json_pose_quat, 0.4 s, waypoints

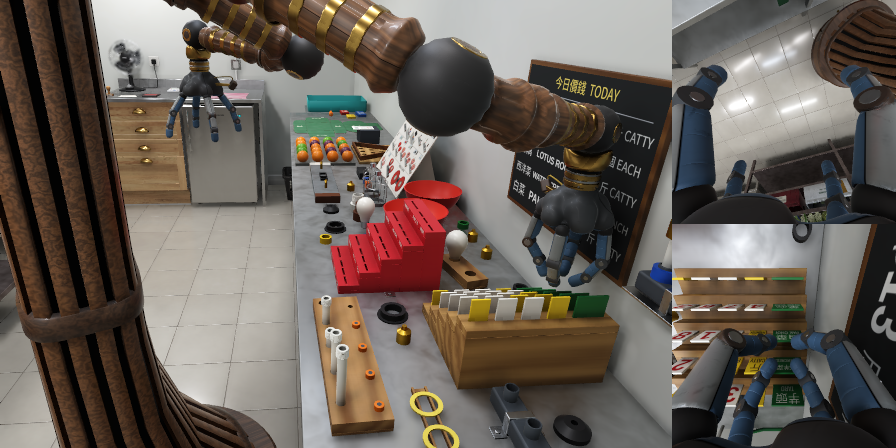R 702 -526 161, 0 0 -100, 35 -94 0, 35, tips 0 -27 179, 27 0 178, 0 27 178, -27 0 178. L 299 503 278, 0 0 -100, 0 -100 0, 195, tips 0 110 179, 110 0 179, 0 -110 179, -110 0 179. Base. Camera -86 -1006 602, 46 79 -39, 87 -50 2
{"right": {"position": [0.702, -0.526, 0.161], "rotation": [0.001, 0.984, 0.176, 0.000], "gripper": 0.035, "thumb": [0.000, -0.027, 0.179], "index": [0.027, 0.000, 0.178], "middle": [0.000, 0.027, 0.178], "ring": [-0.027, 0.000, 0.178]}, "left": {"position": [0.299, 0.503, 0.278], "rotation": [0.001, -1.000, 0.000, 0.001], "gripper": 0.195, "thumb": [0.000, 0.110, 0.179], "index": [0.110, 0.000, 0.179], "middle": [0.000, -0.110, 0.179], "ring": [-0.110, 0.000, 0.179]}, "base": [0.000, 0.000, 0.000]}

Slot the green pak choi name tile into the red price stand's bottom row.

{"right": {"position": [0.702, -0.525, 0.138], "gripper": 0.027, "thumb": [0.000, -0.021, 0.179], "index": [0.023, 0.000, 0.178], "middle": [0.000, 0.023, 0.178], "ring": [-0.023, 0.000, 0.178]}, "left": {"rotation": [0.000, -1.000, 0.000, 0.000]}}
